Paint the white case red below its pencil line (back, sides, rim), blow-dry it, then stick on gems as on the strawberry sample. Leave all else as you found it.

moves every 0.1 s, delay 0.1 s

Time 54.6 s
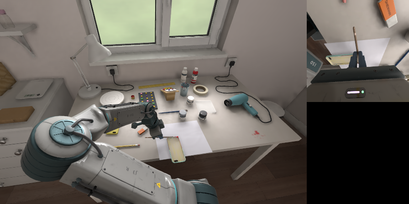C543 R511659356535593505486500599005e454561285 E489542

R501494500
R501492499
R503491498499500501500
R511489492499500504500
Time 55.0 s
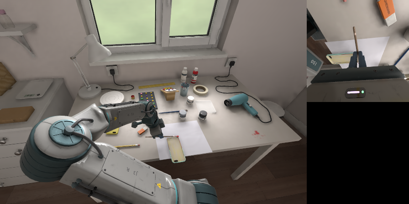C543 R511657355535594505486500599005e455559284 E489542

R521486486499500507500
R529485479499500511500e535463501
R533486476498500512500e543460503
R535487474498500513500e548461504
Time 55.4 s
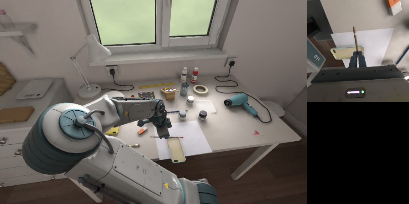C543 R519652350526597504485500599005e464549284 E489542

R534488476498500512500e547466503
R526491481498500509500e537476501
R517494488498500505500
R508497494499500502500
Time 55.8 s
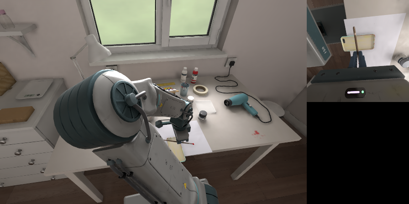C543 R533647340508600501485500599005e485534285 E489542

hold
hold
hold
hold
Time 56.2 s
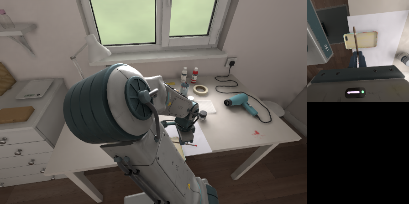C543 R534646339507600501485500599005e486533285 E489542

hold
hold
R493501502501500498500
R484503504501500495500
R471506503501500491500
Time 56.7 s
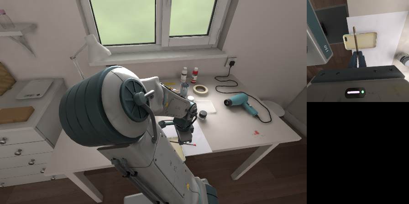C543 R531647340510599502485500599005e481535284 E489542

R462508501502500489500
R458509495502500487500
R457510491502500486500
R457510491502500486500
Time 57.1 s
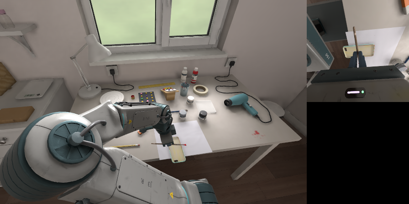C543 R517650339526597504485500599005e466546274 E489542

R456509494502500486500
R456509496502500486500
R456510497502500486500
R462512497501500489500
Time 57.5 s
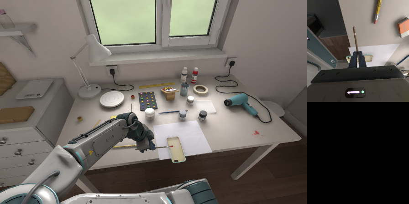C543 R498654336546589507485500599005e450567255 E489542

R472516498501500492500
R485519499501500495500
R494521500
R499518500e495511503
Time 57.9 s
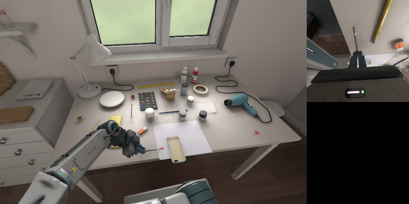C543 R488662335556583508485500599005e443583249 E489542

R500512500e497507503
R500507500e498504502
R501504501e499502502
Re499502500
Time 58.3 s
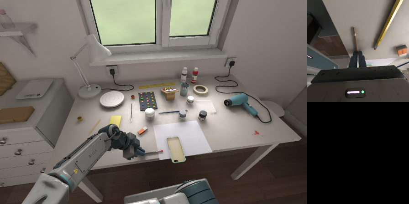C543 R487666336555583508485500599005e442585249 E489542

hold
hold
hold
R501501500500500500510
R501500500500500500505
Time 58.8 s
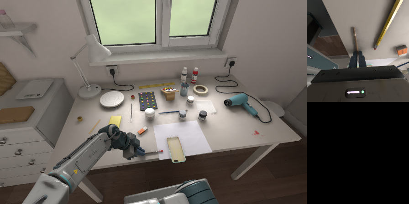C543 R488665336555583508485500599005e442586249 E489542

R501499500500500500512
hold
hold
hold
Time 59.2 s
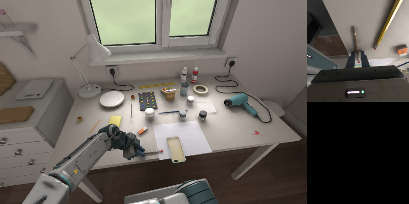C543 R488665335555583508485500599017e442586249 E489542

R500499500
R500495500
R500489500
R500480500
R500474500
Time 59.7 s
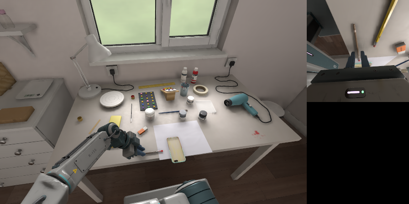C543 R488662335555583508485500599017e443584249 E489542

R500476501
R500482501
R500490500
hold
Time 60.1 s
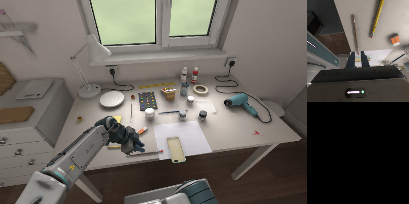C543 R488653336555583508485500599017e445579247 E489542

hold
hold
B497500500
B490500500
B478500500
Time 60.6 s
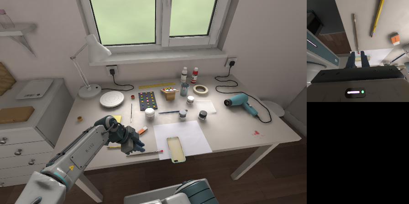C543 R488653335555583508485500599017e446579246 E489542

B466500500
B456500500
B447500500
B440500500
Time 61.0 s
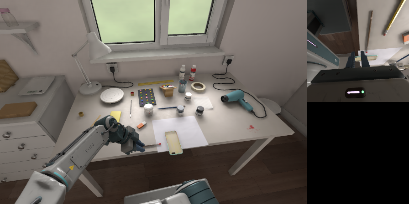C543 R488653335555583508485500599017e446579244 E489542

B435500500
B432500501
B431500500
B433500500
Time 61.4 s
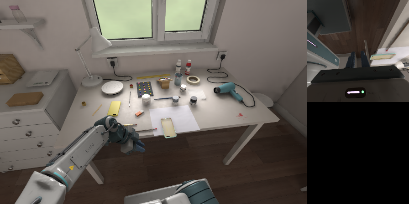C543 R488653335555583508485500599017e445579247 E489542

B436500500
B442500500
B449500500
B458500500
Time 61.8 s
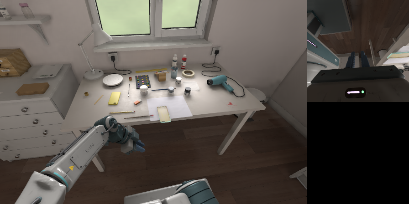C543 R488653336555583508485500599017e446579245 E489542

B467500500
B479500500
B491500500
hold
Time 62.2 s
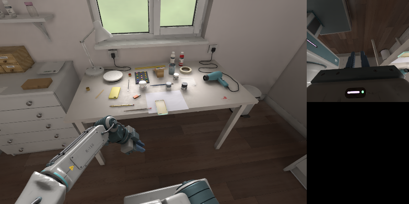C543 R488653336555583509485500599017e445579247 E489542

hold
hold
hold
R504500508504500502506
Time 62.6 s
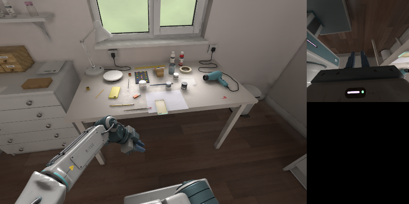C543 R488653335555583508485500599017e445579247 E489542

R509500519510499505517
R516501532517499510500
R520501542522498513500
R522500548525497514500
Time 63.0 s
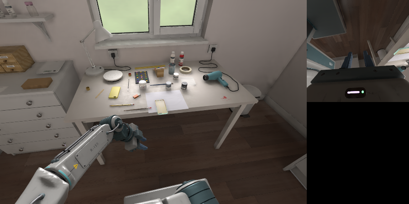C543 R491653343549585520485486598034e446577249 E489542

R520499547525497513500
R515498534519497509500
R508498521511498505503
R503499513507498503500e514478516
